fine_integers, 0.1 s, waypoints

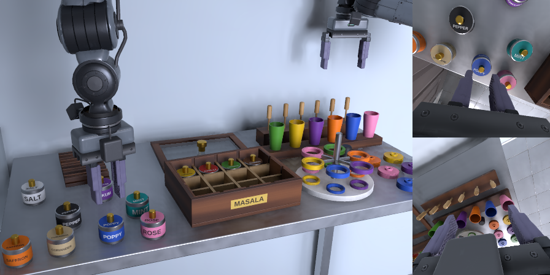R 377 -5 217, 0 0 -100, 0 -100 0, 94. L -84 584 96, 0 0 -100, 48 -88 0, 32. Base. Camera -786 469 479, 92 -8 -37, -8 -100 0
37702,-502,21700,-31416,-2,0,9400,-8407,58441,9635,30436,7735,-36,3158,0,0,0

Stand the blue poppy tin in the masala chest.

37751,-550,21693,-31416,-1,0,9400,-8404,58464,6141,30445,7738,-31,2758,76,31,-1
